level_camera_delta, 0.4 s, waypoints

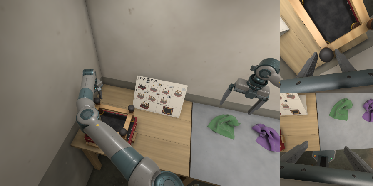R 517 661 472, 0 100 0, 91 0 -42, 128. L -290 926 700, 0 100 0, -61 0 -79, 62. Base. Camera 1176, 2 76 64, 100 -3 0

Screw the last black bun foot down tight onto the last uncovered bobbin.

R500500500 L505441492 B500500500
